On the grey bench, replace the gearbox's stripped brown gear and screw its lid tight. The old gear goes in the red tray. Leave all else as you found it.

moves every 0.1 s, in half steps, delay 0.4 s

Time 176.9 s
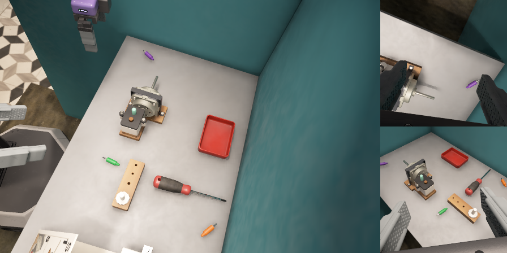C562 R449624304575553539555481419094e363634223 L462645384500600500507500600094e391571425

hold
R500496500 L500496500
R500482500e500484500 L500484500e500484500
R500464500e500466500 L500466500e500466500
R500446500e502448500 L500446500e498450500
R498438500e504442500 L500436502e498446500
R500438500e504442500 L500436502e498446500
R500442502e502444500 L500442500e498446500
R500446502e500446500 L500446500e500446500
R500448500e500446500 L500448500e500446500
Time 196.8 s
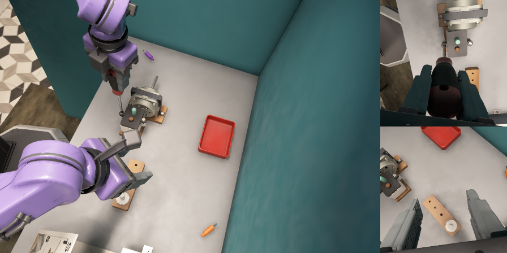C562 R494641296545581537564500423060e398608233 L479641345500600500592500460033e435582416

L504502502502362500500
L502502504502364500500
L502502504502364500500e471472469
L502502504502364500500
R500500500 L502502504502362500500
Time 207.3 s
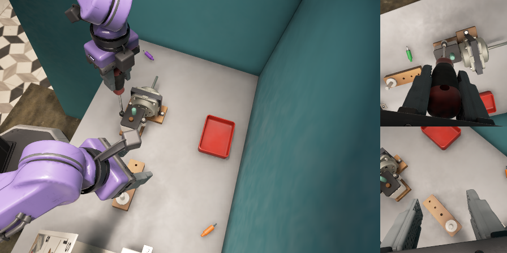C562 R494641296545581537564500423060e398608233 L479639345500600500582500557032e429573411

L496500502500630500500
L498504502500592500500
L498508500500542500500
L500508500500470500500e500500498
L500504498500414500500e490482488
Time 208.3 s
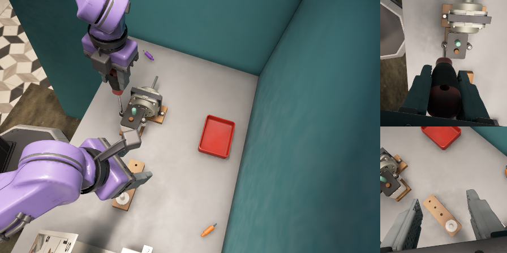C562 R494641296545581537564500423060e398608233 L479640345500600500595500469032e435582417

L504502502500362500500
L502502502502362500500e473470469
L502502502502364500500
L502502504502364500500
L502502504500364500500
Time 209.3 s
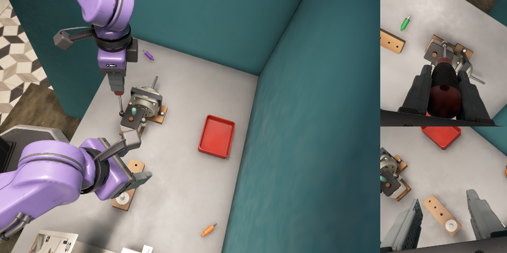C562 R494641296545581537564500423060e398608233 L480640345500600499476500597032e421567403

hold
hold
hold
hold
L500498502
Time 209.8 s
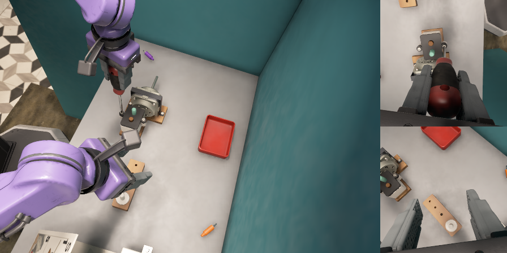C562 R494641296545581537564500423060e398608233 L480640346500600500413500550032e416564396

L500492502502508500500
L500492500502546500500
L500492500500588500500
L500498498500622500500e531514537
L502498498498634502500
L502500498500636502500
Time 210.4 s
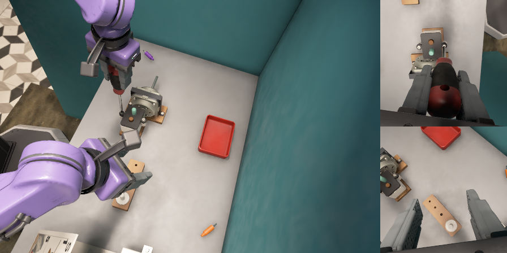C562 R494641296545581537564500423060e398608233 L480640346500600500416500555032e416564396

L500498496500636500500
L498498496500636500500e531522537
L496498496498638500500
L496500498498638502500
L498500500498636500500
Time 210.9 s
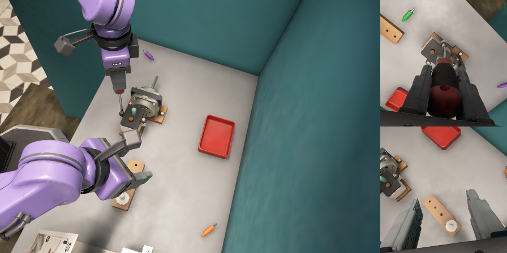C562 R494641296545581537564500423060e398608233 L480639346500600500495500600032e422568404

L498500500500636500500e529534529
L496500500500636500500
L494500498500638500500
L496500500500638500500e527540525
L496500502500636500500
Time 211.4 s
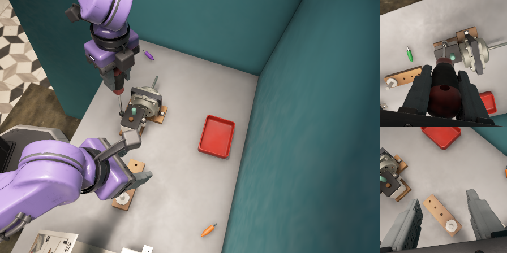C562 R494641296545581537564500423060e398608233 L479639345500600500582500557032e429573411

L498500502500628500500
L498504502500592500500
L498508500500542500500
L500508500500470500500e498498500
L500504498500414500500e490482490
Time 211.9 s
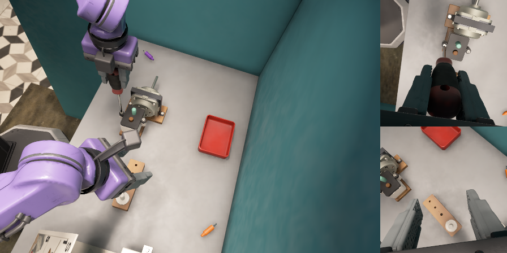C562 R494641296545581537564500423060e398608233 L479639345500600500592500461032e435582416

L502502498500378500500
L502502498500366500500
L504502500500364500500e475462475
L504502500500364500500
L504502502502364500500
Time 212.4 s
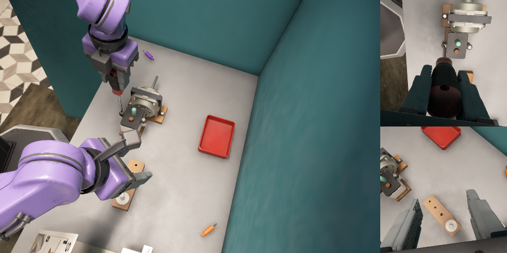C562 R494641296545581537564500423060e398608233 L479640345500600500598500479032e434581416

L502502502502362500500e473470469
L502502502502362500500
L502502504502362500500
L502502504502364500500
L502502504500364500500e471476465
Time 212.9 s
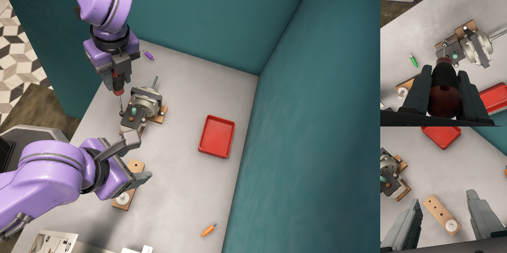C562 R494641296545581537564500423060e398608233 L480640345500600500570500572032e428573410

L500502504502364500500
L500502504502362500500
L498502504502362500500
L498502504502370500500e471486465
L498498504502408500500
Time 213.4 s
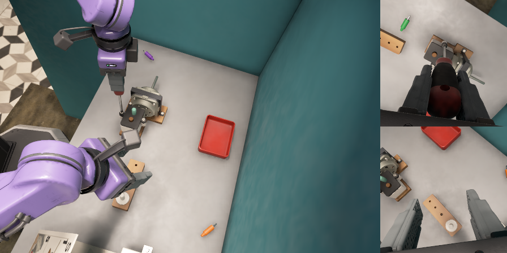C562 R494641296545581537564500423060e398608233 L480640345500600500476500597032e422567403

L500492502502460500500
L500492502502530500500
L500492500502586500500
L500496498500622500500
L500498496498634500500
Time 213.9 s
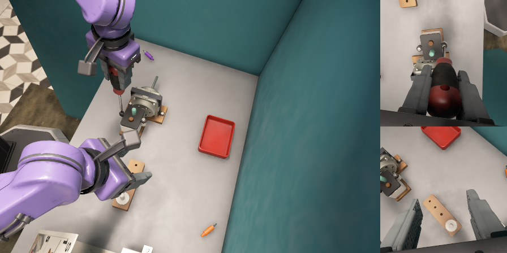C562 R494641296545581537564500423060e398608233 L480640346500600500414500551032e416564397

L500500496498636500500e535522541
L500500496498636500500
L500500498500638500500
L498498498500638500500
L496498498500638500500e533530533
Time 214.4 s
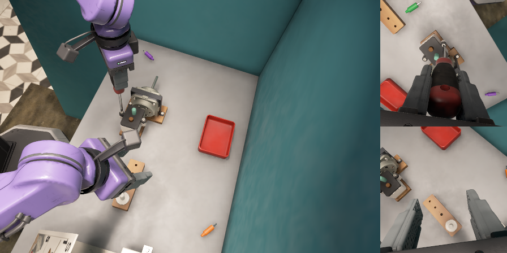C562 R494641296545581537564500423060e398608233 L480639345500600500475500597032e421567403

L496498498500636500500
L496500498500636500500
L496500500500636500500e529536527
L496500500500636500500
L496500502500636500500
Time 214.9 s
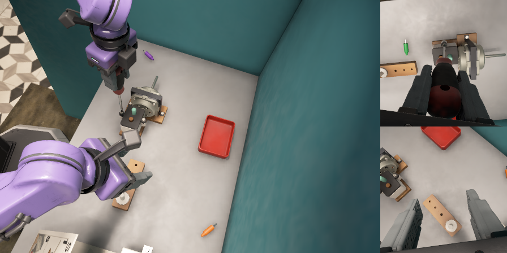C562 R494641296545581537564500423060e398608233 L479639345500600500570500572032e428572410

L496500502500636500500e527540523
L496500502500630500500
L498504502500592500500
L500510500500542500500
L500508498500470500500
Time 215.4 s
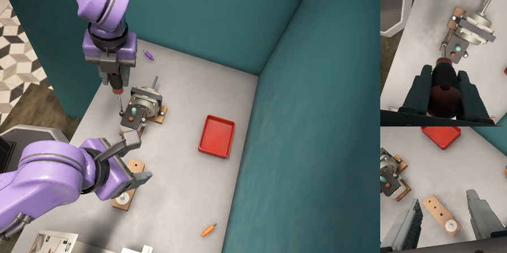C562 R494641296545581537564500423060e398608233 L479639345500600500598500479032e433580416

L500506498500414500500e490480488
L502502498500378500500
L502502498500366500500
L504502500500364502500
L504502500500362500500e475466473
